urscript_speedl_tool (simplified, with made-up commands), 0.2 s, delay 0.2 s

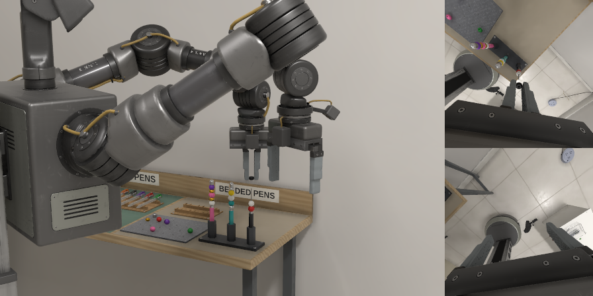R 140 362 1344, 0 100 0, 59 0 -81, 110. L 71 447 1720, 0 100 0, 100 0 -1, 13. Camera 640, 0 21 98, 100 1 0

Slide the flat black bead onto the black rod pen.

right: speedl(in_tool([0.000, 0.000, 0.000, 0.00, 0.00, 0.00]), a=5)
right: rq_move(0)
left: speedl(in_tool([0.002, -0.002, 0.044, 0.00, 0.00, 0.00]), a=5)
left: rq_move(232)
